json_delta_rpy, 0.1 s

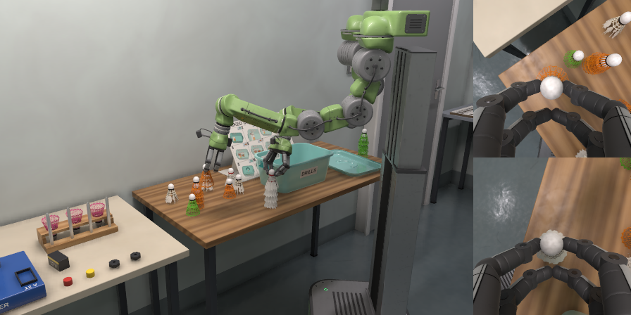R 413 66 145, 23 41 -88, 87 -49 0, 19, tips 18 -17 146, 18 18 146, -18 6 142, -18 -7 142. L 650 237 221, 28 4 -96, 16 -99 0, 19, tips 18 17 146, 18 -18 147, -18 -7 142, -18 6 142. Base. Camera 371 1769 791, 11 -94 -32, -99 -11 -1

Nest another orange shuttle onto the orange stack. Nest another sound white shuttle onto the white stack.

{"right": {"position": {"x": -0.1, "y": -0.2, "z": -0.4}, "grip": 0.14, "thumb": {"thumb_x": 0.0, "thumb_y": -4.1, "thumb_z": 1.0}, "index": {"index_x": 0.0, "index_y": 5.1, "index_z": 1.1}, "middle": {"middle_x": 0.0, "middle_y": 2.0, "middle_z": 0.0}, "ring": {"ring_x": 0.0, "ring_y": -2.1, "ring_z": 0.1}}, "left": {"grip": 0.03}}
